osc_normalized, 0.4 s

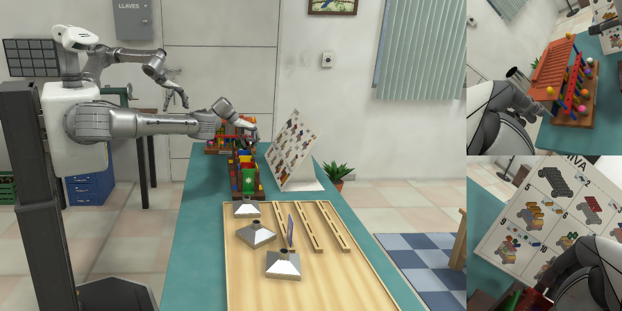R 795 82 108, 10 -6 -99, 89 -43 11, 19, tips 16 33 134, 26 68 136, 7 68 135, -11 44 70. L 512 333 265, 0 0 -100, -97 -26 0, 104, tips 9 10 133, 25 -112 135, 6 -113 135, -11 -113 131. Base. Camera 37 -1272 649, 42 84 -36, 90 -44 1

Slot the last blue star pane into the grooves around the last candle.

[-0.017, -0.055, 0.221, 0.000, 0.000, 0.000, 0.63, 0.000, 0.000, 0.000, 0.000, 0.000, 0.000, 0.000, 0.000, 0.000, -0.001, 0.000, 0.006, 0.000, 0.000, 0.000, 0.000, 0.000, 0.000, -1.00, 0.000, 0.000, 0.000, 0.000, 0.000, 0.000, 0.000, 0.000, 0.000, 0.000, 0.000, 0.000, 0.000, 0.000, 0.000]
